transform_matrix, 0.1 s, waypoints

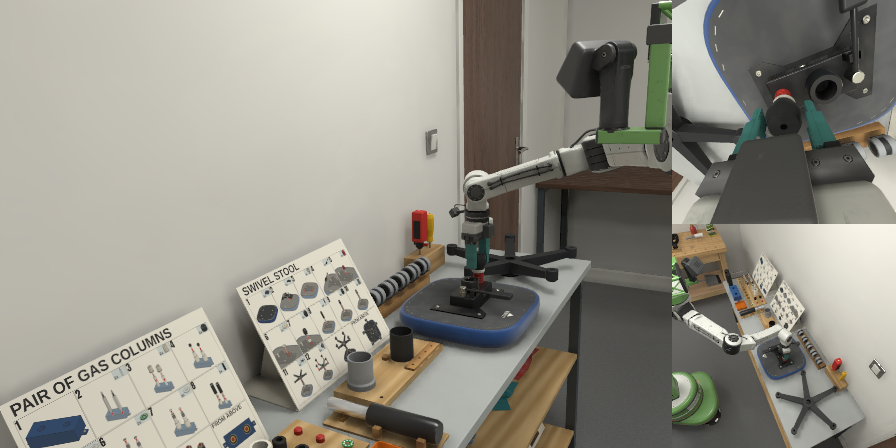R 853 -317 156, 0 0 -100, 20 98 0, 56. Base. Camera 291 1295 729, 52 -81 -25, -85 -53 -6
matrix: -0.980 0.197 -0.004 0.853 0.197 0.980 -0.002 -0.317 0.003 -0.002 -1.000 0.156; gripper: 0.056
base: 0.000 0.000 0.000

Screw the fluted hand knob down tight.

matrix: -0.980 0.197 -0.003 0.853 0.197 0.980 -0.001 -0.317 0.003 -0.002 -1.000 0.155; gripper: 0.016
